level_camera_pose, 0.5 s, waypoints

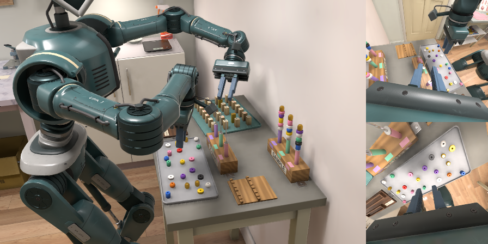R -38 561 944, -11 99 9, -20 6 -98, 26. L 105 482 1073, -29 58 -76, -93 -1 36, 22. Base. Camera 1478, -3 47 88, 100 6 0
R491640486489599509480506402026 L526621518471558424407499536022 B500500500

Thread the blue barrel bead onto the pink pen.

R486639487500600500491500400026 L527621518472558424406500535022
